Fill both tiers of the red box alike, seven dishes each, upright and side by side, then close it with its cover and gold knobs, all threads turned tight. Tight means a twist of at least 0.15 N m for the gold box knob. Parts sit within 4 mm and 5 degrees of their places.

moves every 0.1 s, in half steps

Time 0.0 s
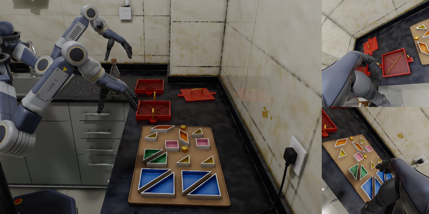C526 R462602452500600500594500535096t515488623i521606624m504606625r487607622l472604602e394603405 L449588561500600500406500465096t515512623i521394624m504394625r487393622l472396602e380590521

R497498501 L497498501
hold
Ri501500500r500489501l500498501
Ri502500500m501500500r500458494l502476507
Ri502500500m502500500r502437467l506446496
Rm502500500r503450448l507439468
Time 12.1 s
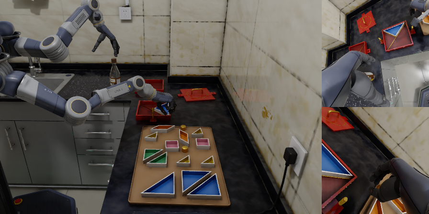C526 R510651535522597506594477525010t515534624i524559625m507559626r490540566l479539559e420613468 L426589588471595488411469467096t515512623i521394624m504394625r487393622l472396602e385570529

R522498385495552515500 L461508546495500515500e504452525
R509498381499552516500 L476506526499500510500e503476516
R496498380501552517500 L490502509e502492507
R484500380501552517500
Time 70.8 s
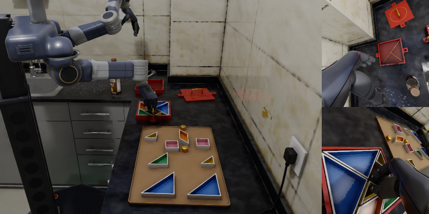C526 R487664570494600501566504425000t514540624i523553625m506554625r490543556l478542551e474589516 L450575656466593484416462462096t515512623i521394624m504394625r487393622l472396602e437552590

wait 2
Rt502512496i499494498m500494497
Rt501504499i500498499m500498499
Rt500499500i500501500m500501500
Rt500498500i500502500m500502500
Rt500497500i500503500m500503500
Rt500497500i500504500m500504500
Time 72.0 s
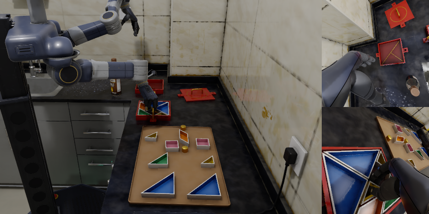C526 R487664570494600501566504425008t514535625i524558625m506559625r490541559l478540554e474589516 L450575656466593484416462462096t515512623i521394624m504394625r487393622l472396602e437552590

R499496497l500500503
R499488497l500500503
R499480497r500500502l500500502
R499476497r500500502
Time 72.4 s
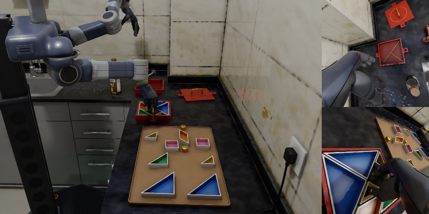C526 R487662570494600501566504425009t515535625i524559625m506559625r490540563l478540557e474588516 L450575656466593484416462462096t515512623i521394624m504394625r487393622l472396602e437552590

R499476497r500500502l500500501
R499480497r500500502l500500501e502484501
R499486497
hold
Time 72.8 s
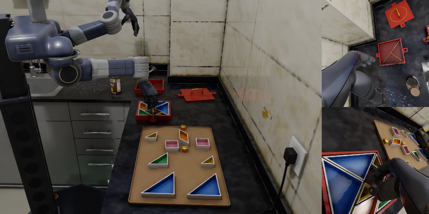C526 R487658570494600501566504425009t515535624i524559625m506559625r490540566l478540559e475585516 L450575656466593484416462462096t515512623i521394624m504394625r487393622l472396602e437552590

hold
R499498497l501499501
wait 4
R501500498
hold
hold
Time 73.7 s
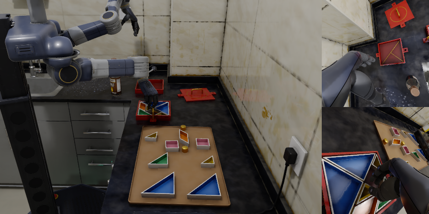C526 R487658570494600501566504425009t515535624i524559625m506559625r490540566l479539560e475585516 L450575656466593484416462462096t515512623i521394624m504394625r487393622l472396602e437552590

hold
R515476474501492498500t500492500i500508500m500508500
R534456448501482498500t500483500i500515500m500517500
R555460426501476498500t500476500i500518501m500521501e542464415
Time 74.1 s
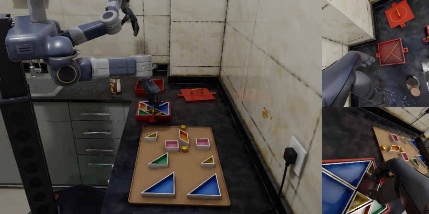C526 R492652563495600501572504431032t515523625i524570625m506571625r490540566l479539560e479582509 L450575657466593484416462462096t515512623i521394624m504394625r487393622l472396602e437552590

R564478412500474500500t500479500i500521500m500520500e538466401
R568492407500474500500e530474392
R568496407501474498500e520480397
R568498407499474497500m500502500e511482392
